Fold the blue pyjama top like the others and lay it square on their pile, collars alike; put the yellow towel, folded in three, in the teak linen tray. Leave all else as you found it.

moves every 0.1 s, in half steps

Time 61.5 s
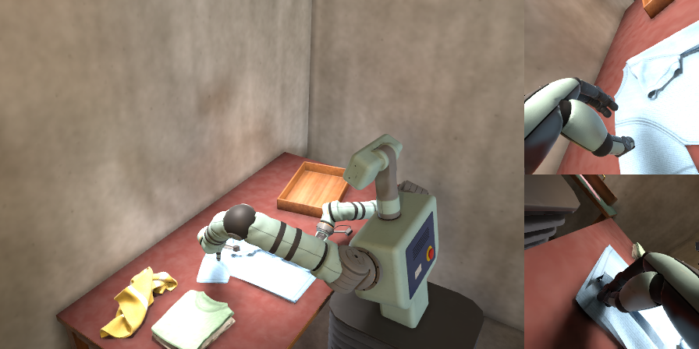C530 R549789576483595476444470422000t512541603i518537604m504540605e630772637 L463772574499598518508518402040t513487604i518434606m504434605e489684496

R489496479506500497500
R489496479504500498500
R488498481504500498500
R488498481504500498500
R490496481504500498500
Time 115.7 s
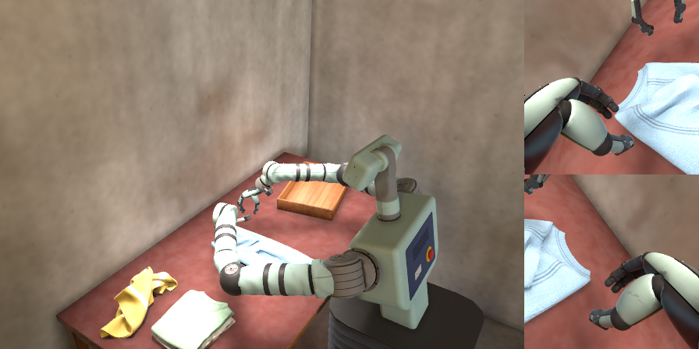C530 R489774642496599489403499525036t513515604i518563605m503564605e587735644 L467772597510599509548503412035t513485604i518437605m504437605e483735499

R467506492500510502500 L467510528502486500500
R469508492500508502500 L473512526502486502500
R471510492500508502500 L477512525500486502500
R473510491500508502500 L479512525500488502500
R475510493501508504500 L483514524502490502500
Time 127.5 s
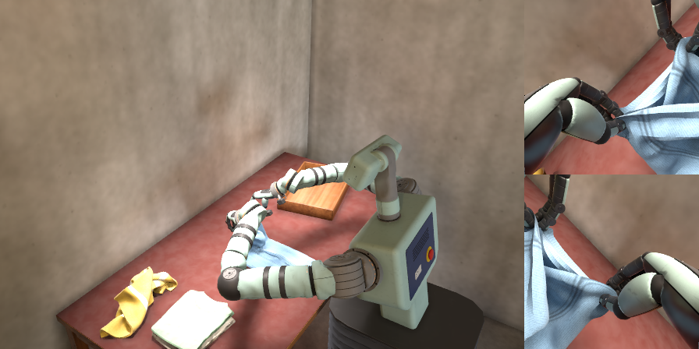C530 R497761620475597498412478542000t513537602i517548605m503549604e594734648 L478761593494597524568522430000t515465603i519452605m503453605e482734493

R524484483502500504500 L524482481504500503500
R526484483502500504500 L526484481504500501500
R526484481502500504500 L526486481502498502500
R526486481502500504500 L526486481502498504500
R526488481502502504500e509492505 L526486481502500504500i497515494
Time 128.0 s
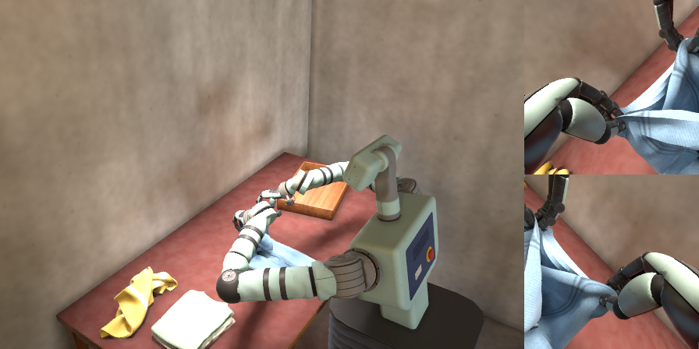C530 R504757616471596501413473542000t513537602i517548605m503549604e597734649 L485757588490596527568526431000t515464603i519452605m503453605e481733490

R526488481 L526488481502500504500
R526488481502500504500 L526490481504500503500
R528490480 L526490481
R526492481501500504500 L524490481502498502500
R517494488 L517494488
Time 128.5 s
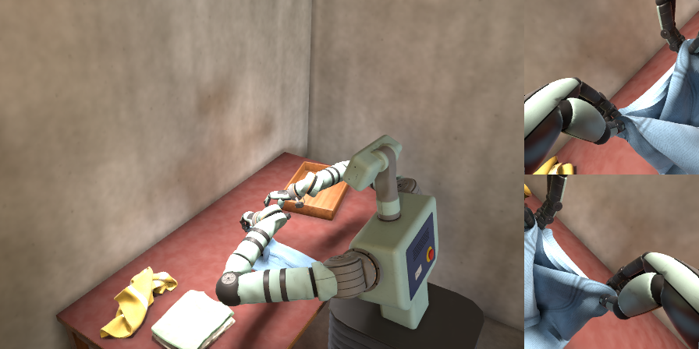C530 R510755611468595503414470542000t513537602i517548605m503549604e600732650 L491755584488595530567530432000t513465603i516452605m503453605e481733487

hold
hold
hold
hold
hold
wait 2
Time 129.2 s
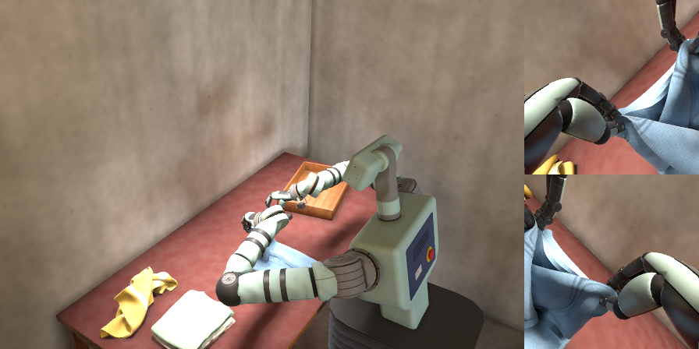C530 R511755610467594502415469542000t513537602i517548605m503549604e600732650 L492755583487595530567531433000t513465603i516452605m503453605e481733487

R500496500
R498496502 L498496500 B498500500
R496498502 L494496503 B496500500
R496496502 L495496505 B495500500
R493496505 L495496505 B494500500
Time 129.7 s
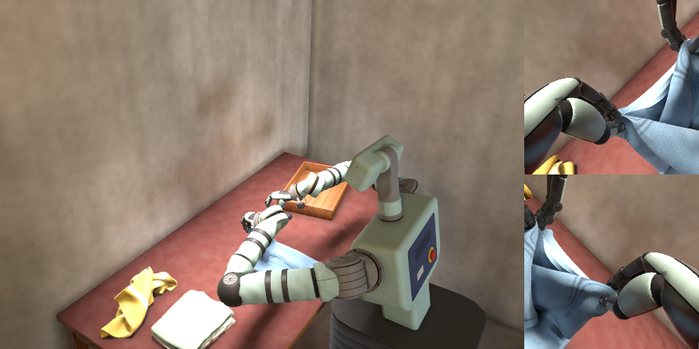C530 R511755610467594502415469542000t513537602i517548605m503549604e601732649 L492755583487595530567530433000t513465603i516452605m503453605e482733487

R489496509 L491496507 B492500500
R487496510 L485496510 B491500500
R485496510 L485496510 B490500500
R483496512 L483496512 B488500500
R482496514 L481496512 B487500500
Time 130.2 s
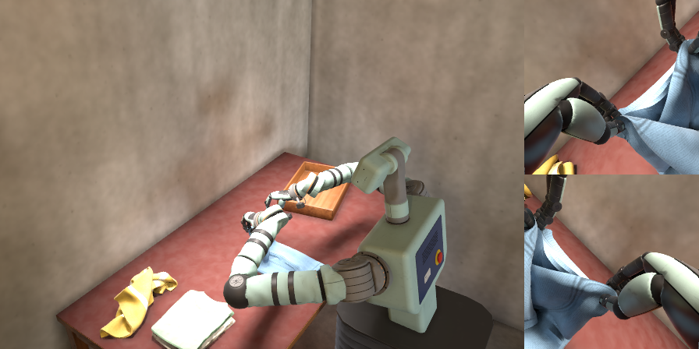C530 R511755611467595502415470542000t513537602i517548605m503549604e603733646 L492755583487595530567530432000t513465603i516452605m503453605e486733485

R482496514 L481496512 B486500500
R480496515 L480498515 B486500500
R478496517 L478498517 B485500500
R476498517 L476498517 B484500500
R478496517 L478496515 B484500500
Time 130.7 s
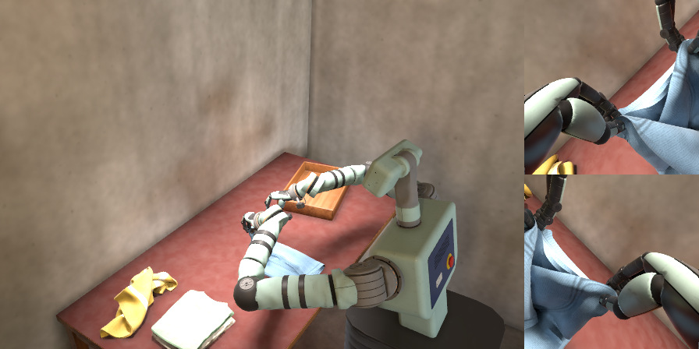C530 R511755610468595502415470542000t513537602i517548605m503549604e608733640 L492755583487595530567530432000t513465603i516452605m503453605e493734483

R478496517 L478494515 B484500500
R476496517 L476496517e502494512 B484500500
R476496517 L476498517 B484500500
R478498517 L476496517 B484500500
R478498517 L476496517 B484500500
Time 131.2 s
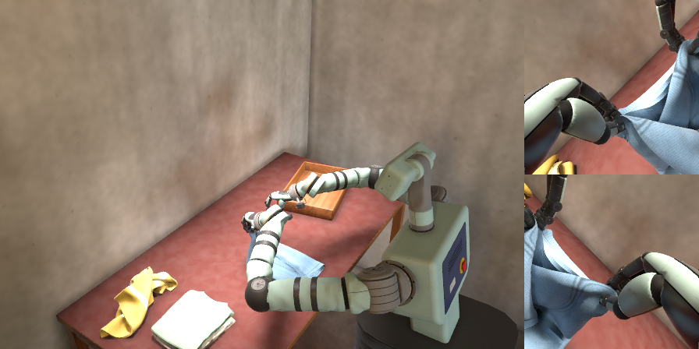C530 R511755610468595502415470542000t513537602i517548605m503549604e611733633 L492755583487595530567530432000t513465603i516452605m503453605e501733481

R478494517 L478496515 B485500500
R480496515 L480496515 B486500500
R482498514 L480496515 B486500500
R482498514 L479496513 B487500500
R485496512 L483496510 B488500500
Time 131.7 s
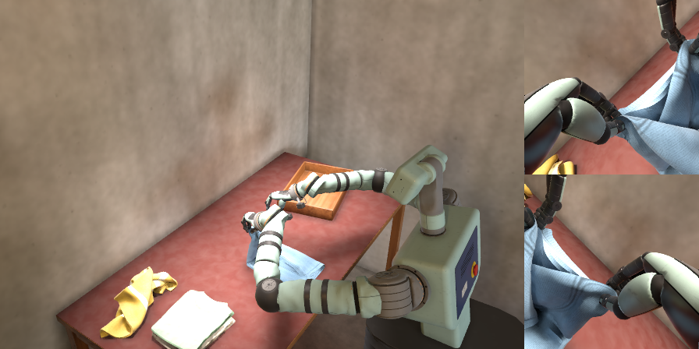C530 R511755610467595502415470542000t513537602i517548605m503549604e614733627 L492755583487595530567530432000t513465603i516452605m503453605e508732480

R485496510 L485496510 B489500500
R487496510 L487496510 B491500500
R489496509 L489498507 B492500500
R491496507 L491498507 B493500500
R495496505 L495496505 B495500500
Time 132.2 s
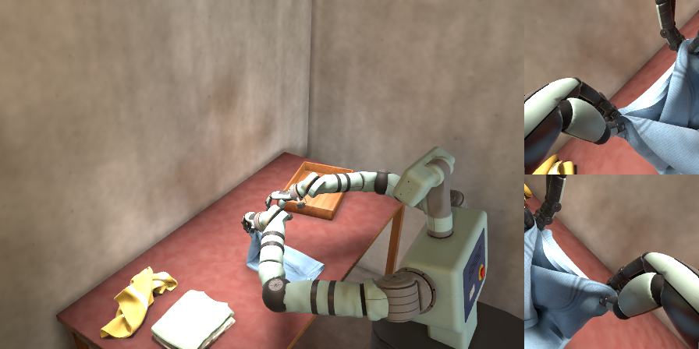C530 R511755610467594502415469542000t513537602i517548605m503549604e616732623 L492755583487595530567530432000t513465603i516452605m503453605e513732480

R496496502 L496496502 B497500500
B498500500
hold
hold
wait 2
R509496493500500502500 L509496493502500502500
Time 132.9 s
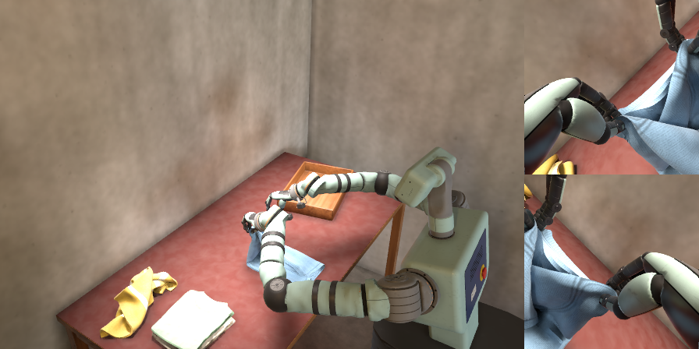C530 R511755610467594502415469542000t513537602i517548605m503549604e616732622 L492755583487595530567531433000t513465603i516452605m503453605e514732480

R517496488502500504500 L517498488504500503500
R522498485505500505500 L520498483505498505500
R522498483505502507500 L520498481505498505500
R524500483503502508500 L522500481505500505500
R526500481503500508500 L526502481505500505500
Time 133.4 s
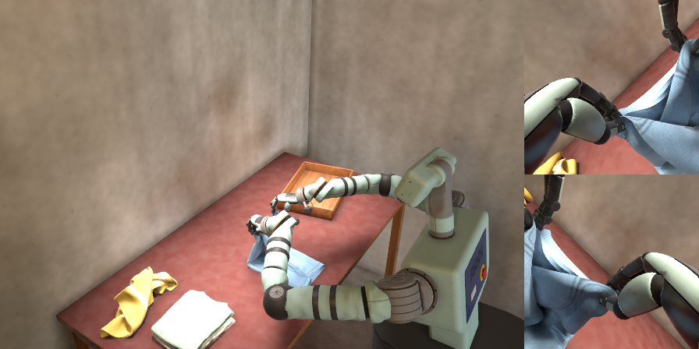C530 R516755607462592506417463542000t513537602i517548605m503549604e621735623 L497755579483592534566537435000t513465603i516452605m503453605e513735475

R529502478503500508500 L527502478507498505500
R531504478505502509500 L527504478507498507500
R531506478505502509500 L529504478507498509500
R531506478505502509500 L531504476509500507500
R533508476505502509500 L531508474509500507500
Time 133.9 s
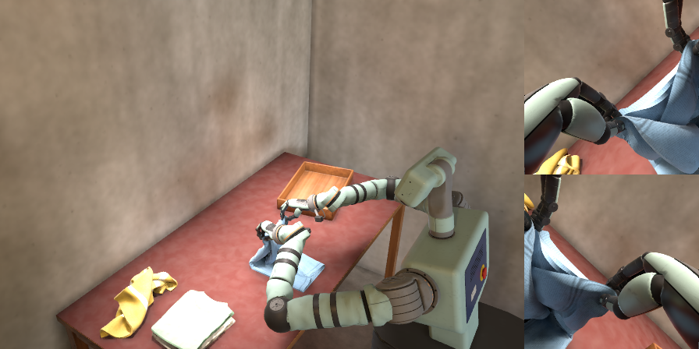C530 R524757601454588510421454541000t513537602i517548605m503549604e627741625 L504757574476588541564546438000t513465603i516452605m503453605e514741469

R533510476506502511500 L533510474509498509500e506524481
R533514476507502511500m500494498e520526499 L535514475509498511500e506526483
R535518473507502511500e522528497 L535520475509498511500
R535524473507502511500e523536493 L535524473509498509500
R533526476506502513500t502516493i500485494m501494497e525538491 L533524474509498509500
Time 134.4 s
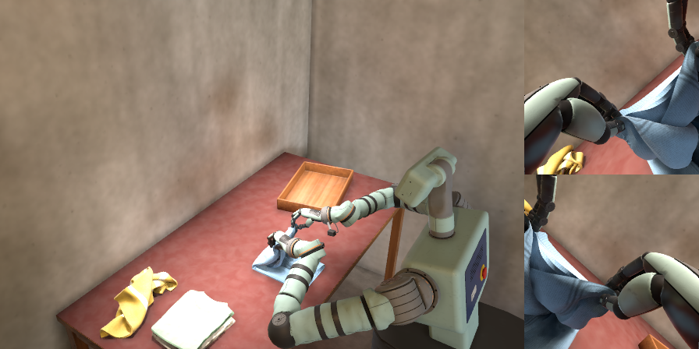C530 R533762595444582516428443539000t513537602i517548605m503548605e633750624 L513762567467581548560557444000t513464603i516452605m503453605e516749463

R531528476506502513500 L531526476509498511500
R529526478507502511500 L529528478509498511500
R528526480505500509500i499484493m500493497 L526526481509498509500
R524526483505500509500t502517492 L524526483507498507500
R520524485505502509500 L522526485507498507500
